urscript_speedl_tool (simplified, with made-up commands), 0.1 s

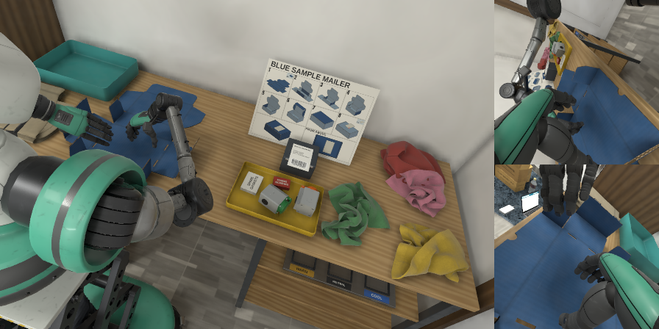R -258 803 775, 1 100 -1, -95 1 31, 69, tips 15 5 125, 21 90 125, 4 88 125, -13 88 122, -28 90 109. L -396 728 701, 17 86 49, -95 1 31, 96, tips 15 12 123, 21 -106 124, 4 -106 125, -13 -106 122, -28 -104 102. Base. Camera 854, 10 75 66, 99 -14 0

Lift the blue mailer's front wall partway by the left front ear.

right: speedl(in_tool([0.000, 0.065, 0.092, -0.05, -0.02, -0.10]), a=5)
right: rq_move(97)
right: set_thumb([0.000, -0.039, 0.001])
right: set_index([-0.001, 0.039, -0.001])
right: set_middle([0.000, -0.020, 0.000])
right: set_ring([0.000, -0.023, 0.000])
right: set_little([0.000, 0.000, 0.000])
left: speedl(in_tool([0.000, 0.000, 0.000, 0.00, 0.00, 0.00]), a=5)
left: rq_move(0)
left: set_thumb([0.000, 0.000, 0.000])
left: set_index([0.000, 0.000, 0.000])
left: set_middle([0.000, 0.000, 0.000])
left: set_ring([0.000, 0.000, 0.000])
left: set_little([0.000, 0.000, 0.000])
set_base([0.000, 0.000, 0.00])
